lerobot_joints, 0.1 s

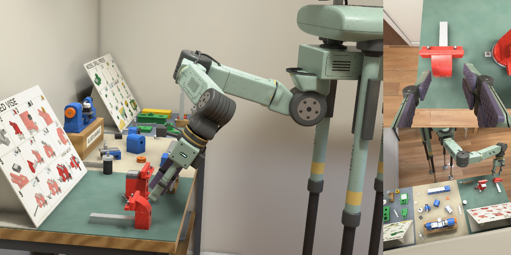R joints 8 107 -93 105 -105 93 111, 700 315 893, 51 -12 -85, -25 -97 -1, 50. Torso joints 619. Base. Camera 836 1539 1355, -17 -96 -24, -99 16 4
{"j1.pos": 8.3, "j2.pos": 106.6, "j3.pos": -93.3, "j4.pos": 104.8, "j5.pos": -104.5, "j6.pos": 93.4, "j7.pos": 111.1, "grip.pos": 42, "t1.pos": 619.3, "forward.pos": 0.0, "left.pos": 0.0, "turn_left.pos": 0.0}

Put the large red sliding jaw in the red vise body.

{"j1.pos": 5.4, "j2.pos": 106.2, "j3.pos": -96.4, "j4.pos": 104.7, "j5.pos": -107.9, "j6.pos": 93.7, "j7.pos": 113.8, "grip.pos": 42, "t1.pos": 619.4, "forward.pos": 0.0, "left.pos": 0.1, "turn_left.pos": 0.0}
